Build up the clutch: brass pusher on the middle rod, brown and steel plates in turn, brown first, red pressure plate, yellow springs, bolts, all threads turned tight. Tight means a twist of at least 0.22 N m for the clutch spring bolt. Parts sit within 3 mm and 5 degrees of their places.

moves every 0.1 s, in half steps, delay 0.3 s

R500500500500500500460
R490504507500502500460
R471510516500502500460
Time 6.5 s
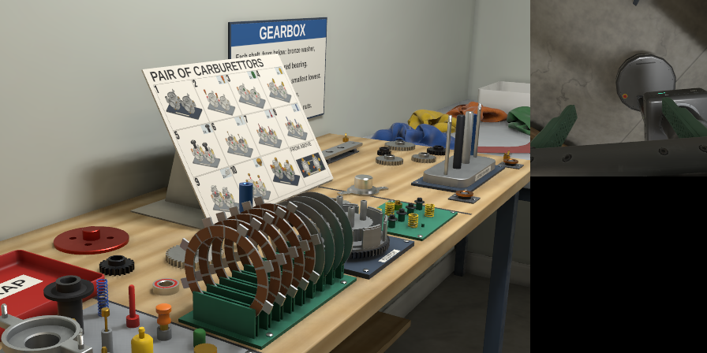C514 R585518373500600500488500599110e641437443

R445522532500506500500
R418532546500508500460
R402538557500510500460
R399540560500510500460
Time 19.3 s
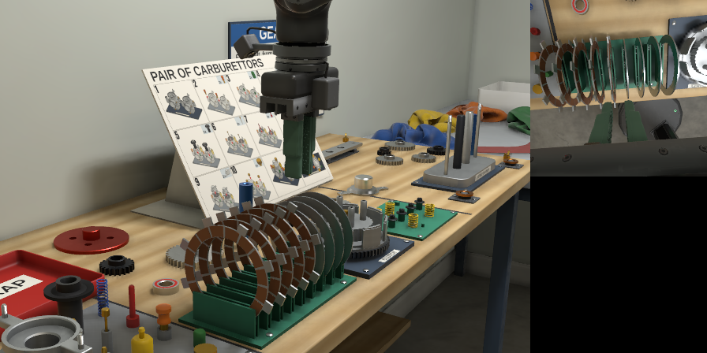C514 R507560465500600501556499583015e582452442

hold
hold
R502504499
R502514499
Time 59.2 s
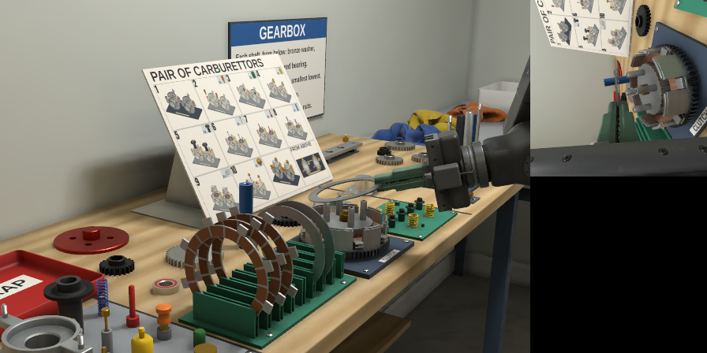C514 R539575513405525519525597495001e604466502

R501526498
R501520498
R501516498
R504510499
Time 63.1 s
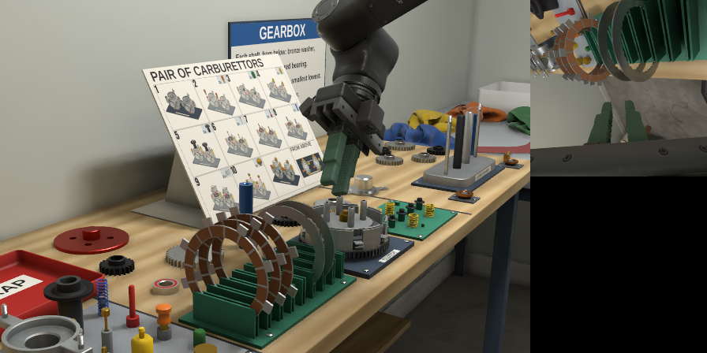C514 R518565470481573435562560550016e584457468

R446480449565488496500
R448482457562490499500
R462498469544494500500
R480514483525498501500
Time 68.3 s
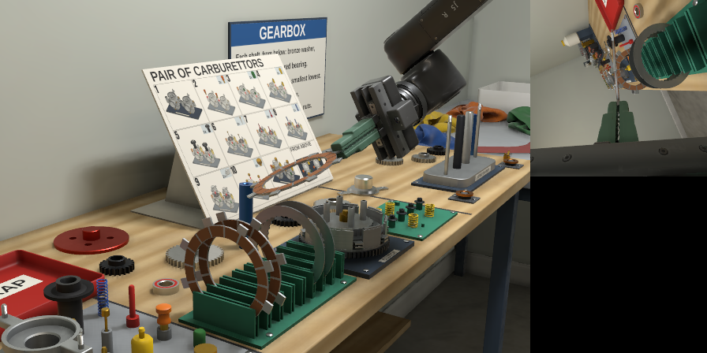C514 R522556485427530439539592498001e594457482

R543534542511552518500
R547538555514552513500
R547544563517552510500
R545546564517548508500
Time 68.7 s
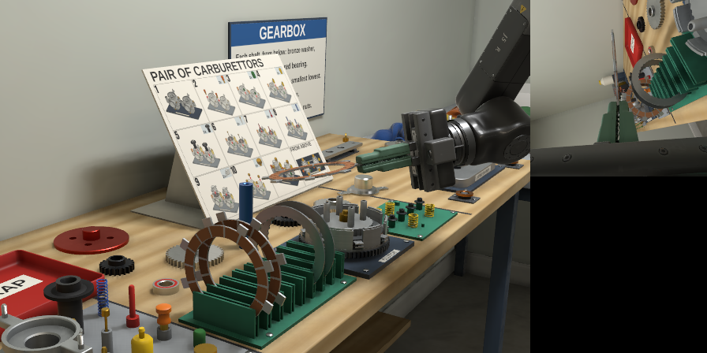C514 R530562489404514475517598490001e599460490

R532542547512534505500
R518534526507520502500
R507522509504510501500
R502512501
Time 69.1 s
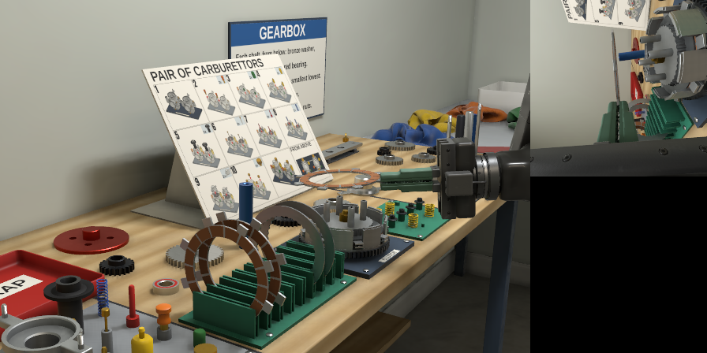C514 R540572503401508513508600497001e601472507

hold
hold
hold
hold
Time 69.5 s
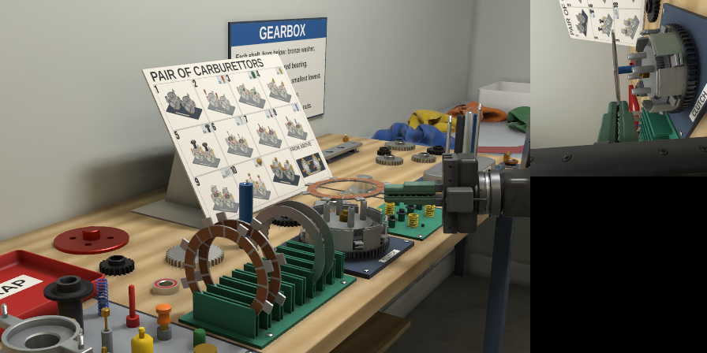C514 R542576505402507520507600499001e600480514

hold
R499498496
hold
R499500496
R499500498
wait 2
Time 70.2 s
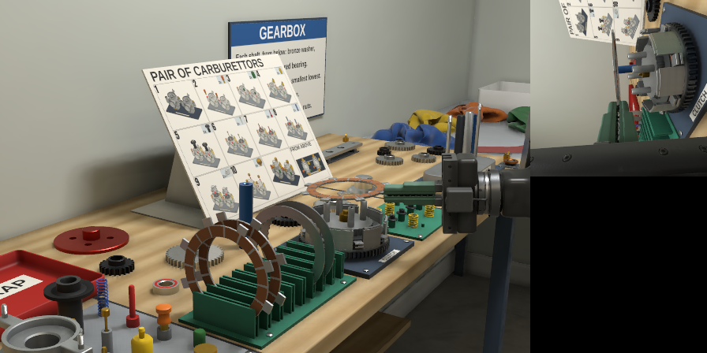C514 R541576505402507519507600499001e600480514

R501508498
R501522498
R502536499
R502544499
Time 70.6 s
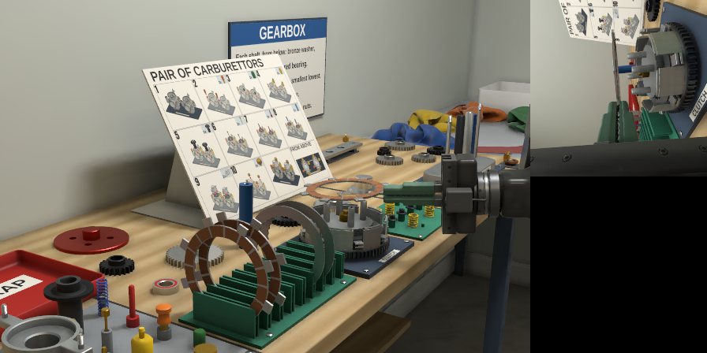C514 R541576505402507519507600499001e599480514

R501540498
R499532498
R499524498
R501520498500500500510
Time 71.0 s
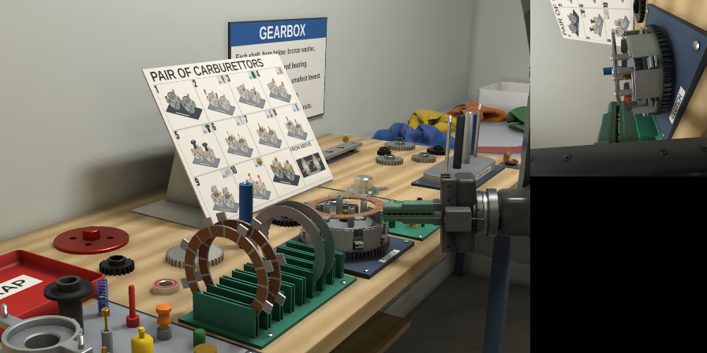C514 R542585505402507519507600498001e597489520

R501510498500500500507
hold
hold
R499502498500500500500
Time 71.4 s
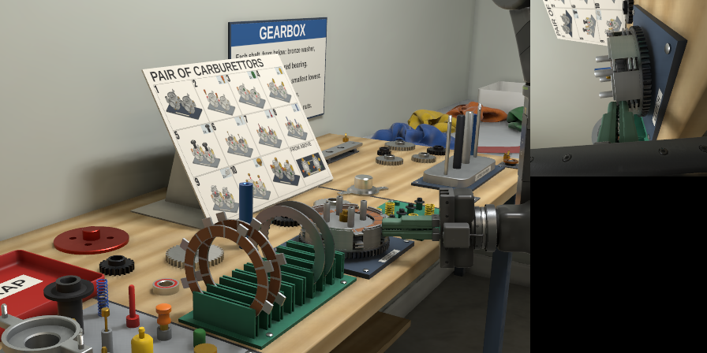C514 R541590505402507519507600498005e595496523

hold
R502498499
R513496496
R525496493
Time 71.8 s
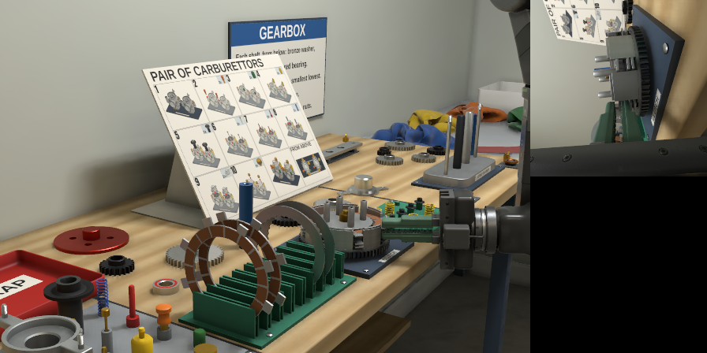C514 R541590505402507519506600499007e595497524

R529496492
R525496493
R515498496
hold
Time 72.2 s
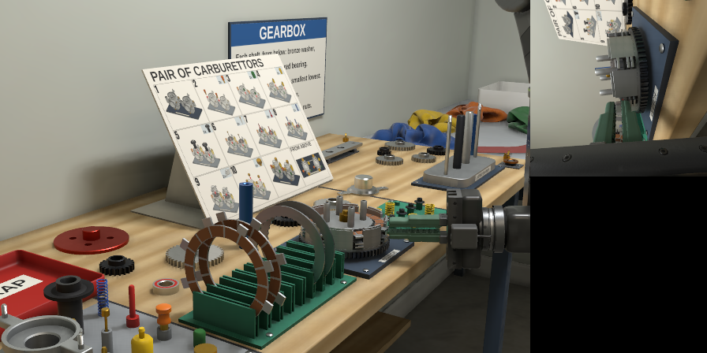C514 R545589504402507520507600498007e598497525

hold
hold
R499486496
R496470495498496499500
R492460488494482493500
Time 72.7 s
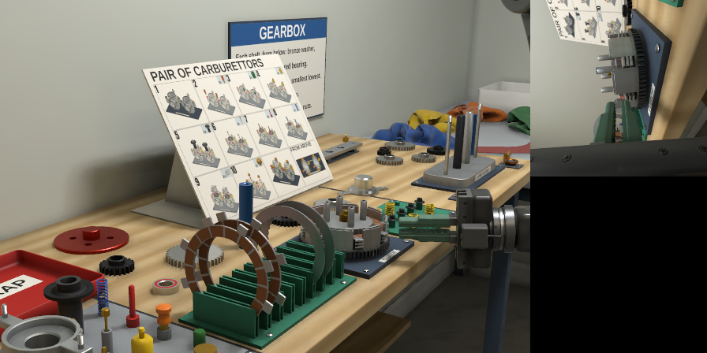C514 R548589504402507519507600498007e601497526

R486460479488468489509
R479470471485454484500
R475482463481444478500
R475486463480440474500
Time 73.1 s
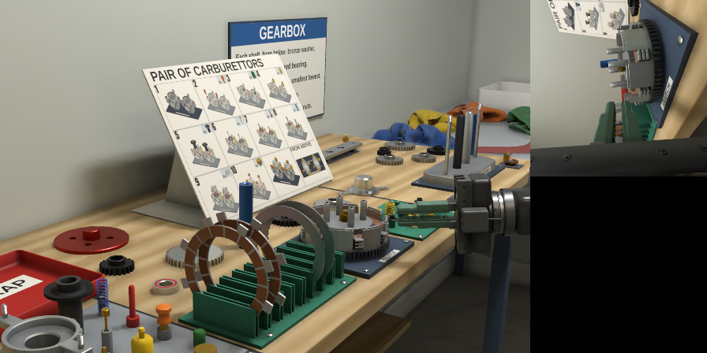C514 R546583502401510510510599496007e602488522

R477486465480440474500
R479486464484442473500
R481486464488446472500
R481486464499450467500
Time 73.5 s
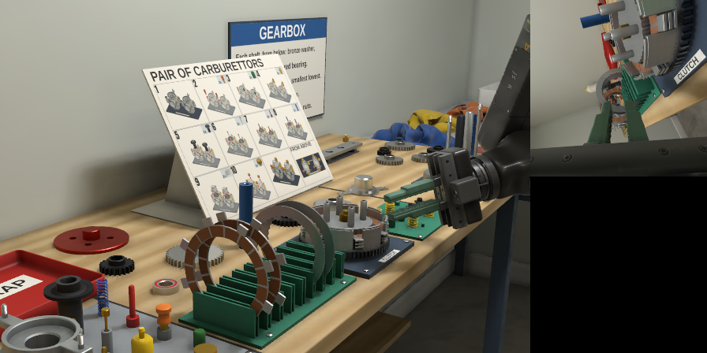C514 R541579495409524468529595490016e601471506

R480488466510452464500
R479488469522456460500
R480488473530460460500
R480488474537462460500
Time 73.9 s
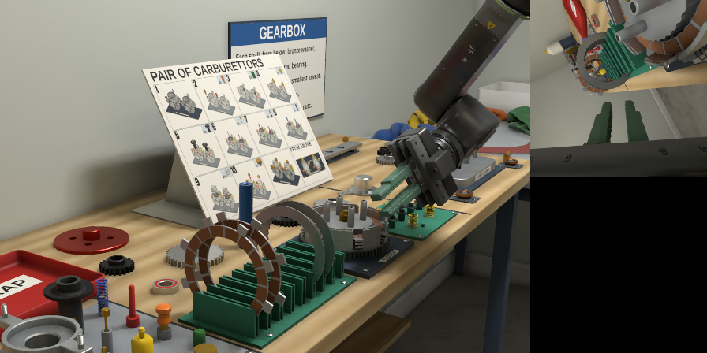C514 R537576488436541435552585502016e593466495

R481488476538464460500
R477486479543470467500
R474484482545474477500
R470484484552480491500
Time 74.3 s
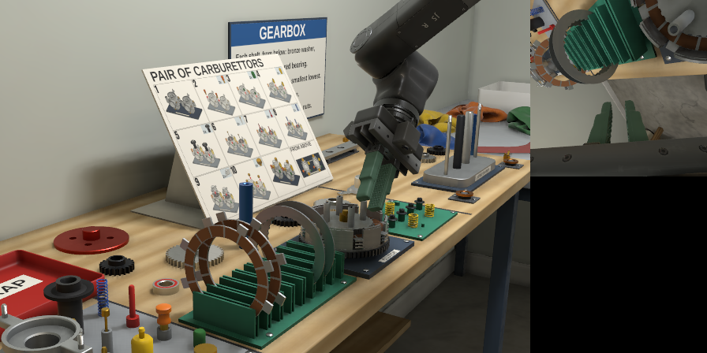C514 R532573482474570434569562538016e587459478

R466482483555484505500
R464480483560488514500
R461478486562490522500
R459480489561492524500
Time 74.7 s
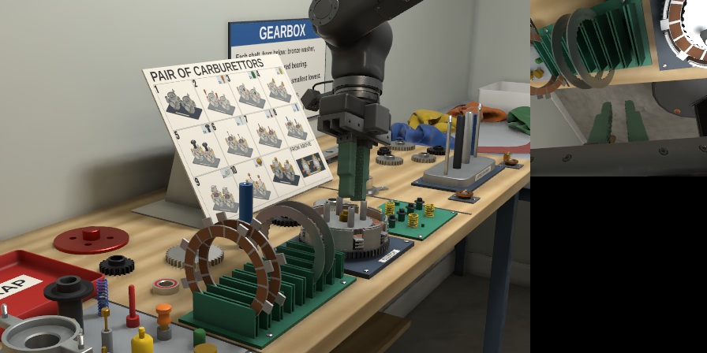C514 R525570479494592461566533567016e584455462

R462486490554492522500
R469500494538494516500
R481512499519496509500
R492516502507498504500
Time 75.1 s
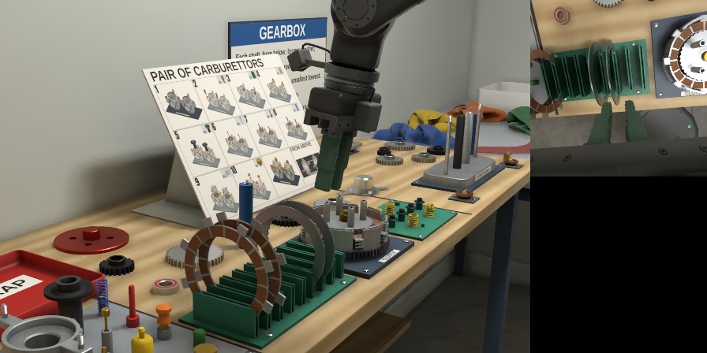C514 R517566476483599499559511580016e591448447

R499510502
R502504501
hold
hold
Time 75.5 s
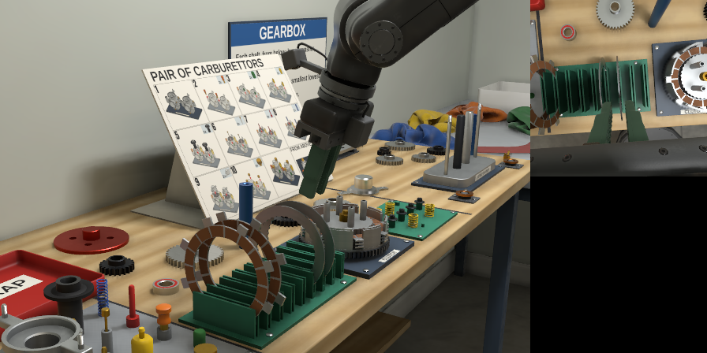C514 R512568476475595516555500583016e589448442

hold
hold
hold
R504500501
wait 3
R500504500
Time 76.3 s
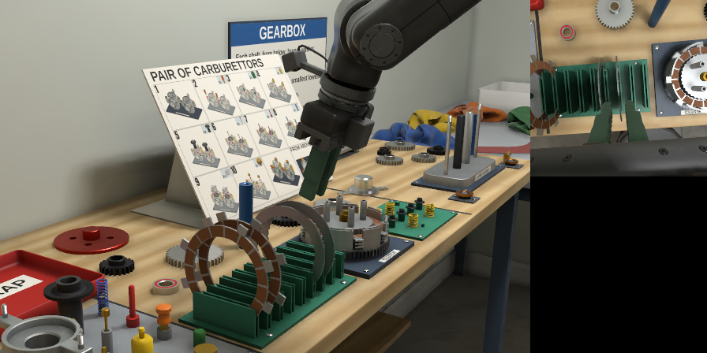C514 R512569476475595516555500583016e589449443

R499512502
R497522503
R495528504
R495524504
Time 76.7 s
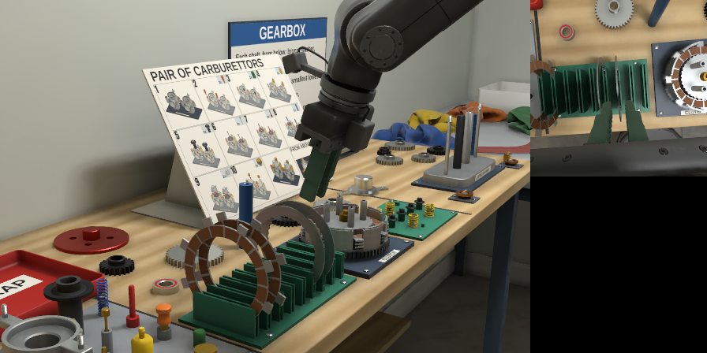C514 R512569476475595516555500583016e589449443

R497516503
hold
hold
R504498499500502500484
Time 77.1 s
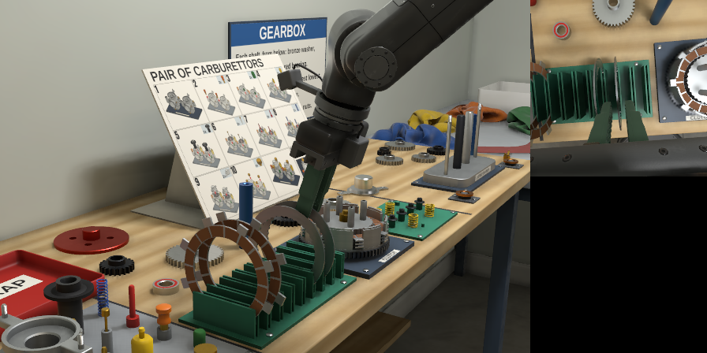C514 R511575477475595516555500583016e584451444

hold
hold
hold
hold
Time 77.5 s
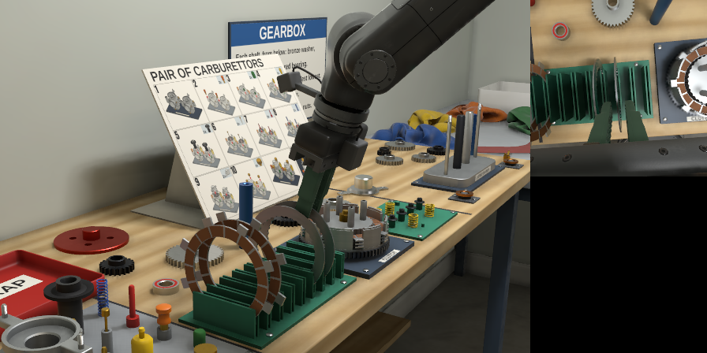C514 R511575477475595516556500583016e583452444

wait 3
R502482499
R502462499
R500434500498500499500
R502420506493504496500
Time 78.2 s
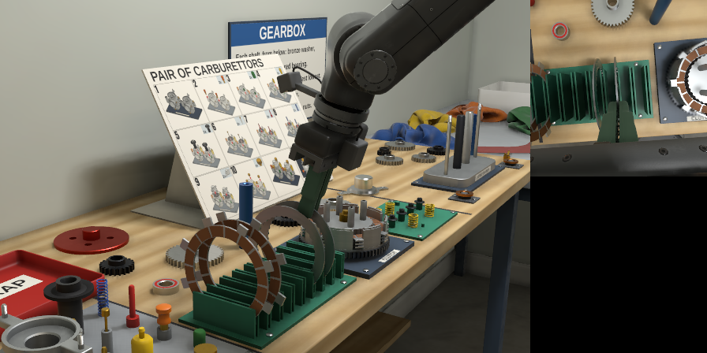C514 R511575477475596516556500583001e583452444

R505434526473514491500
R513460546450524485500
R520484563437526491500
R529498571434528500500
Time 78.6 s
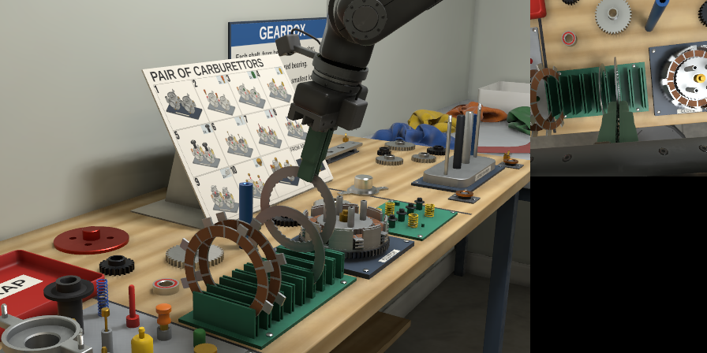C514 R511563478477596514557502582001e590448443

R537504573439530511500
R542506567448530521500
R548510557455532532500
R549512548463536540500
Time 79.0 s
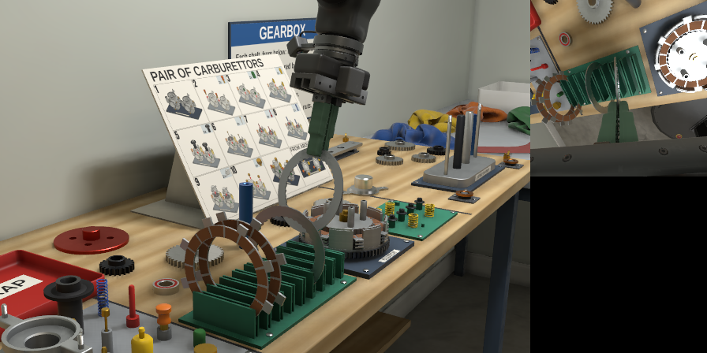C514 R515559492480594471573534559001e589451458

R548514543471540544500
R545514535478542546500
R544516529488546545500
R540518522498548542500
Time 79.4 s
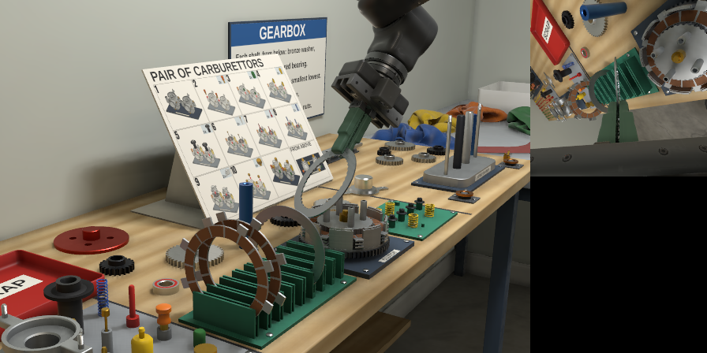C514 R525561505449572453571566525001e595454475

R535520513507550540500
R529520508514552535500
R524522505516552533500
R521524507515550531500
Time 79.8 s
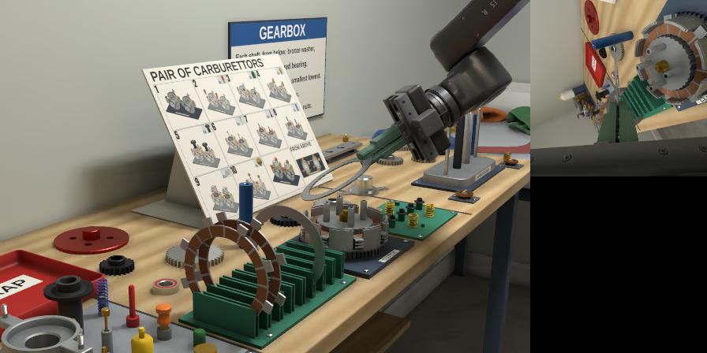C514 R534565511415546473548588499001e604455486

R517528508513538523500
R510528505510522514500
R502518501
R499510498501502502500
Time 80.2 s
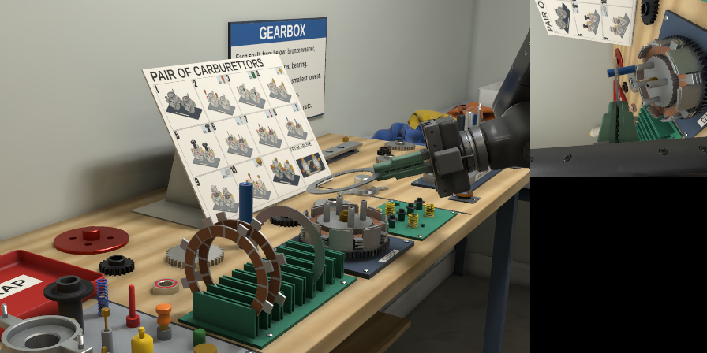C514 R539571512404525512525597495001e607461497

hold
hold
hold
hold
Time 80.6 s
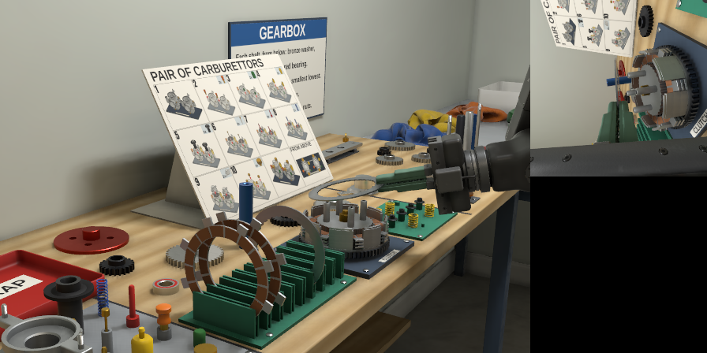C514 R540575513404521519521598496001e604468505

hold
R499498498
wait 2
R499508496
R497520497
R497530497501500502500
R499534496
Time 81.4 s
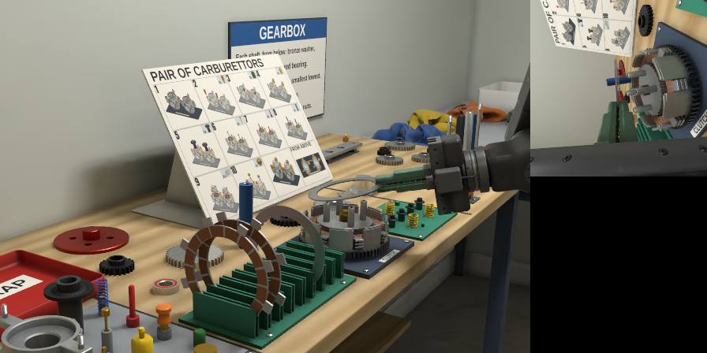C514 R540575513404521519521598496001e604468505

R501530498
R502526499
R501518498
R503510497500500500510
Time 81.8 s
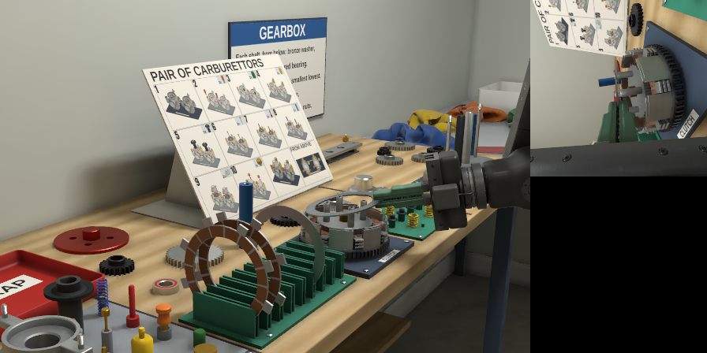C514 R539582512404520519520598496001e601475511

R503502497500500500507
hold
hold
R502496499
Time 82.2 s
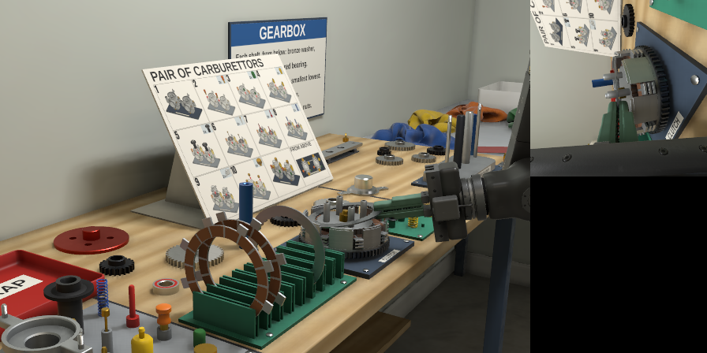C514 R540585512404521519520598496001e600480514

R513494496
R525492493
R529492492
R525494493
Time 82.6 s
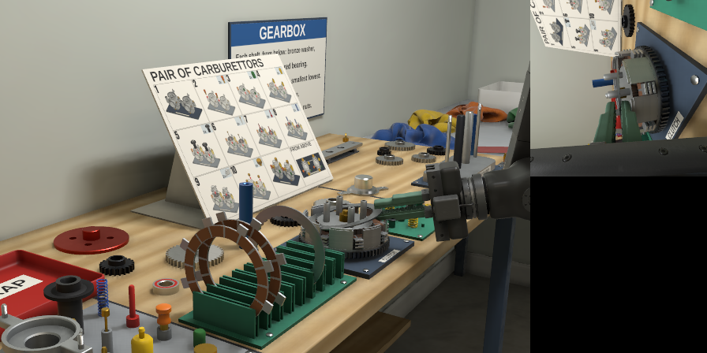C514 R540585512404520519520598496007e600480514

R513496496
hold
hold
R499486496
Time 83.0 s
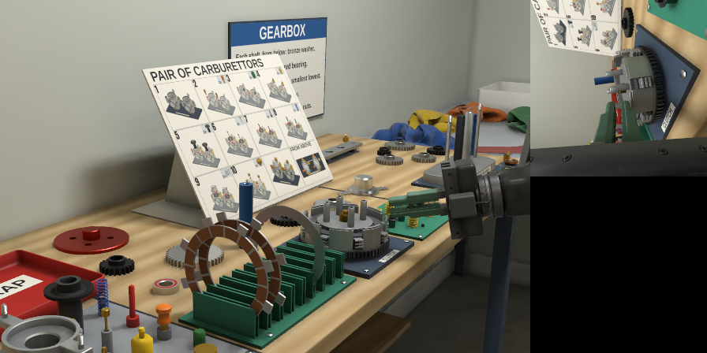C514 R546583511404520519520598496007e605479515

R498470492498496499500
R487460477495482497500
R474458462492466494509
R462466446487450489500
R459476437484442488500
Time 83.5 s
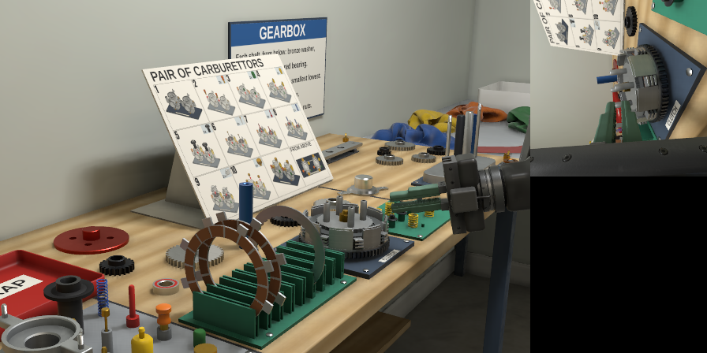C514 R545580511404521518520598495007e606475512

R457480431484438486500
R457480431485436485500
R459482430490440480500
R462484432495444474500
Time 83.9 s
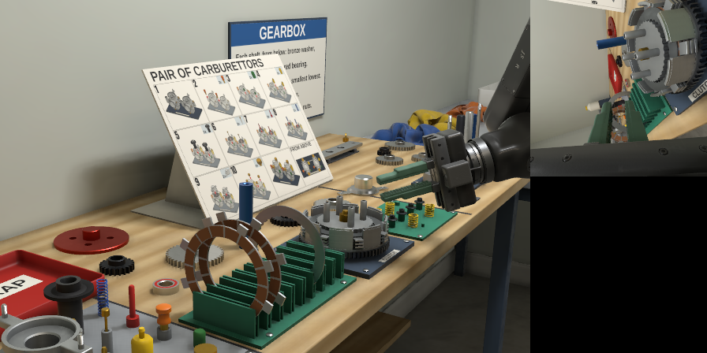C514 R538573500405527483528596495016e603464499

R462482432506446469500
R460484434513448465500
R460484434520452461500
R461486436524454460500
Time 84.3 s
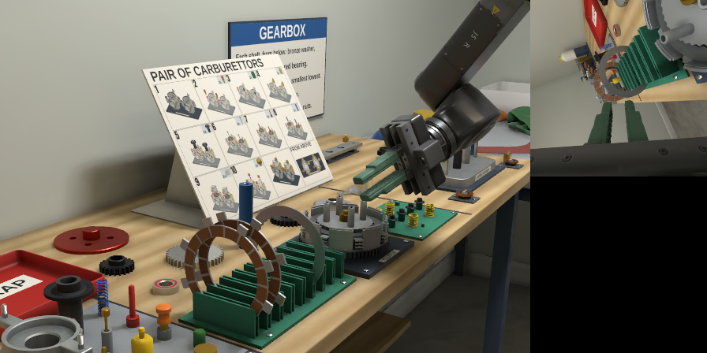C514 R529569486428537442543590503016e593461488

R460484439529458463500
R456484442534464467500
R454482442543472475500
R451480443551480481500
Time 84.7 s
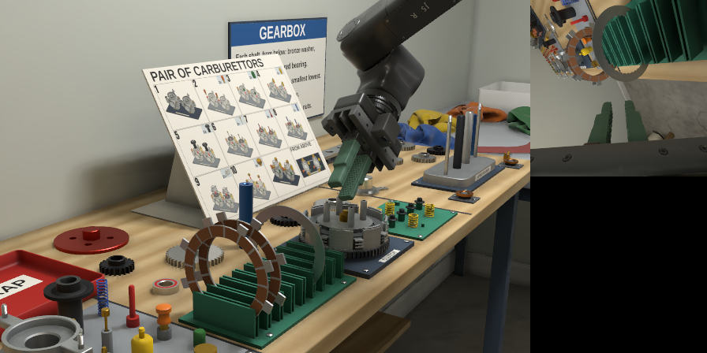C514 R520566472467561428560572534016e584458472

R447480444559486489500
R443480448563490496500
R444482449561492501500
R450488456555494503500
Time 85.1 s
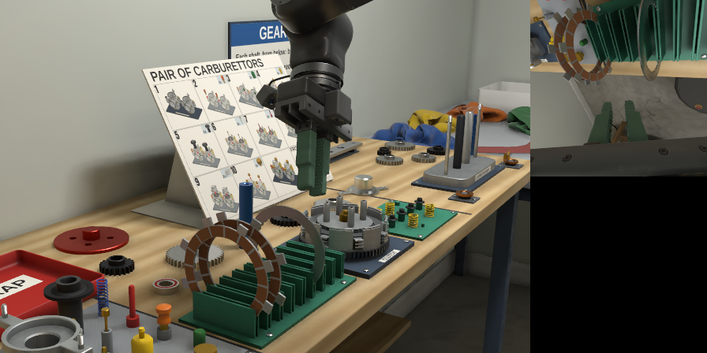C514 R510563460497585448561543566016e578456455

R466502470540496501500
R483514484523498500500
R493516498
R500510500
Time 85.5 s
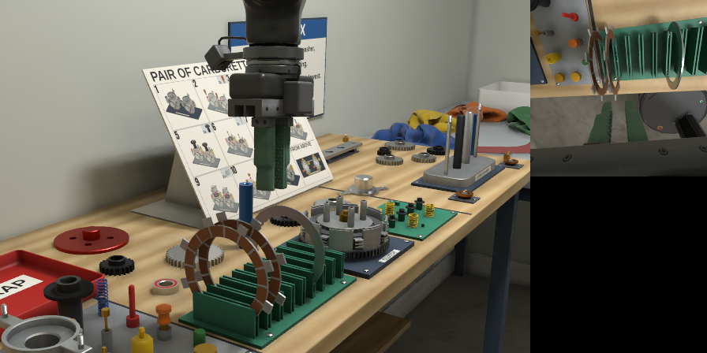C514 R499559450500599485557512581016e577455437

hold
hold
hold
hold
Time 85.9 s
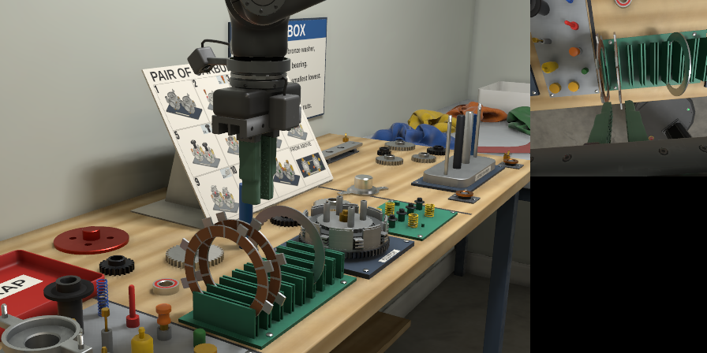C514 R495562447500600500556500583016e574457434

R502500501
R505500503
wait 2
R502498499
hold
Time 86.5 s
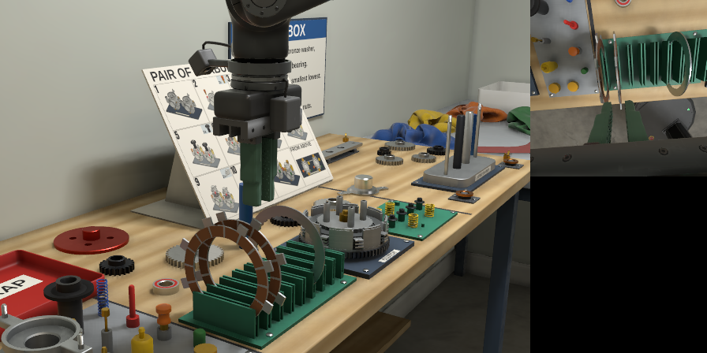C514 R495562447500600500556500583016e574457434

hold
R502504499
R502512499
R502524499
R502532499502500501500
R502526499
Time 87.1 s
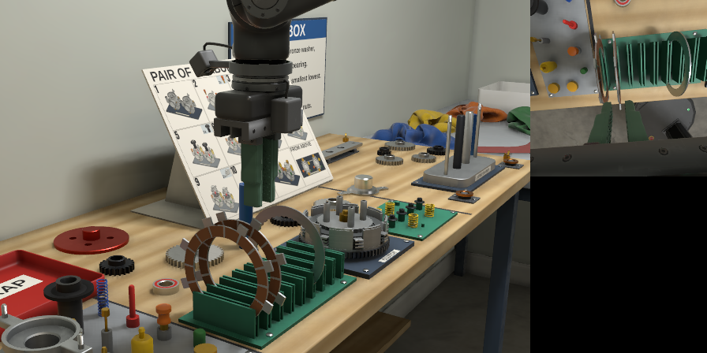C514 R495563447500600500556500583016e574457434

R502514499
R502506501
hold
hold
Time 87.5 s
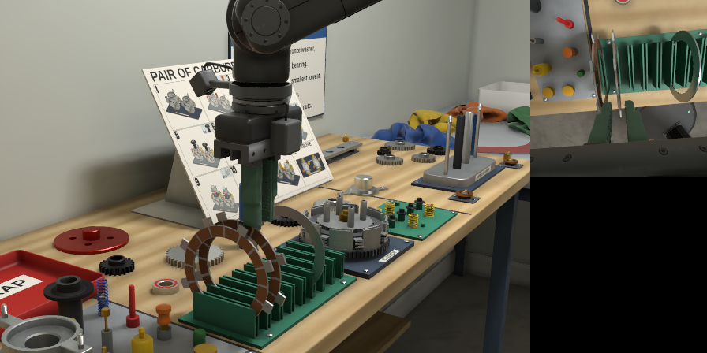C514 R495569447500600501556500583016e572459434

R502498499500500500484
hold
hold
hold
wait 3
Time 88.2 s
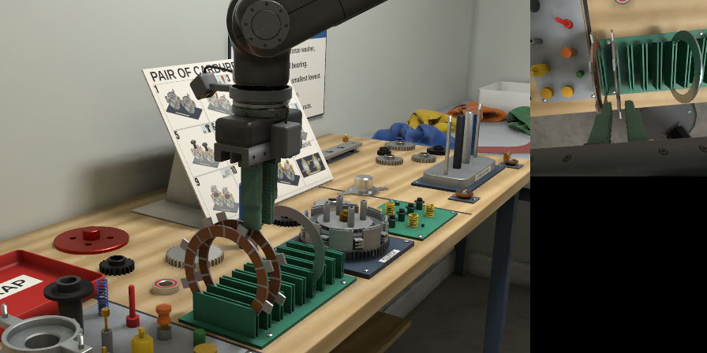C514 R495569447500600501556500583016e571459434

hold
R502482499
R502460499
R502432501498500501500
R504416505494500500500
R508424521482502497500
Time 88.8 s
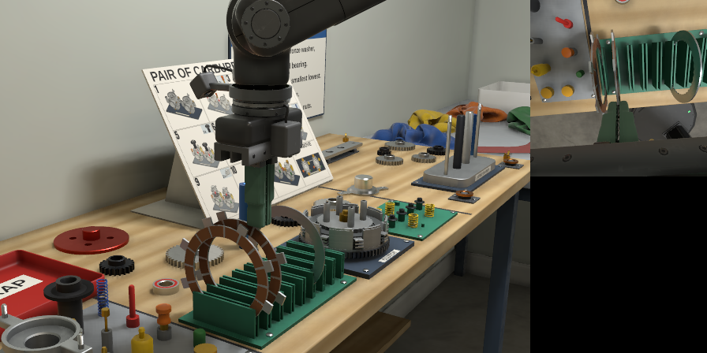C514 R495568447500600501556500583001e572459434

R510444537467504495500
R514470556452506491500
R518488570439506490500
R523502573436510495500
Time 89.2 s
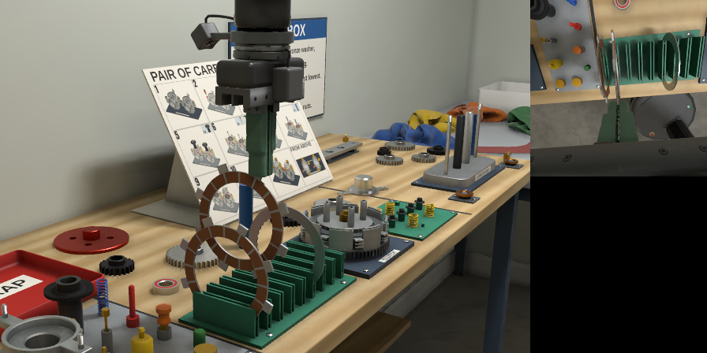C514 R496553449501600494556504582001e578455436

R530508570439514505500
R538512562442520516500
R545516556446526524500
R547518549452532530500
